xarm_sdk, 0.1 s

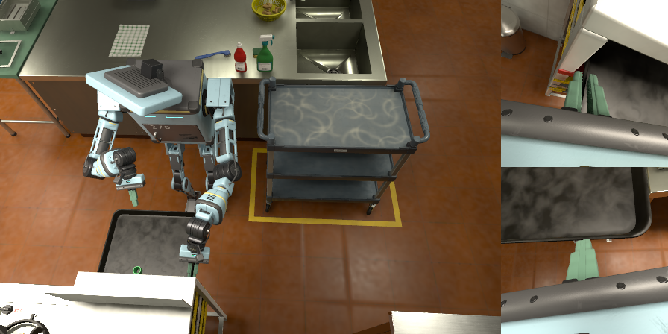R 491 -91 1112, 67 13 -73, 17 -99 -1, 0. L 779 193 1094, 68 -15 -71, 1 -98 21, 9. Base. Camera 1055 483 2444, -50 -6 -87, -6 100 -3
right.set_servo_cartesian([490.8, -91.4, 1112.3, -178.8, -43.1, 9.0])
right.set_gripper_position(0)
left.set_servo_cartesian([778.5, 193.0, 1093.6, 163.5, -41.9, 11.6])
left.set_gripper_position(70)
base.move(0.0, 0.0, 0.0)

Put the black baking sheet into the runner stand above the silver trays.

right.set_servo_cartesian([485.6, -88.4, 1084.0, -179.3, -45.1, 9.8])
left.set_servo_cartesian([778.4, 192.7, 1095.6, 163.9, -42.1, 11.5])
left.set_gripper_position(0)
